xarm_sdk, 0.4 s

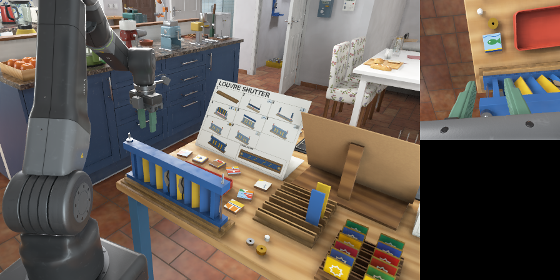R 554 128 988, 0 0 -100, -24 -97 0, 40. Base. Camera -245 -451 1429, 82 35 -45, 41 -91 3
arm.set_servo_cartesian([553.8, 128.0, 988.4, 179.9, 0.0, -13.6])
arm.set_gripper_position(310)
base.move(0.0, 0.0, 0.0)

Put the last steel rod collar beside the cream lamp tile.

arm.set_servo_cartesian([494.0, 154.0, 1014.5, 179.9, 0.2, -13.6])
